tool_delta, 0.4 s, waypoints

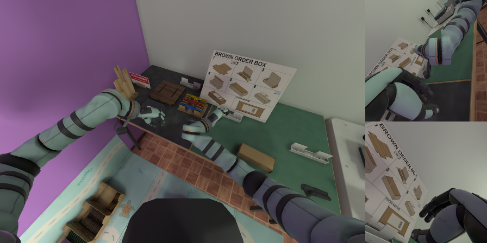R 195 486 385, 65 64 41, 54 -77 35, 22, tips 13 22 104, 18 56 105, 4 57 105. L -102 438 303, 16 98 6, -92 17 -34, 12, tips 13 -27 105, 18 -52 105, 3 -52 105. Base. Head 0 45. Camera 1339, 0 81 59, 100 0 0

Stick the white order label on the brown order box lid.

R499500499500500500500t500500500i500500500m500499500 L501500500500500500501t500500500i500500500m500500500 B495562638
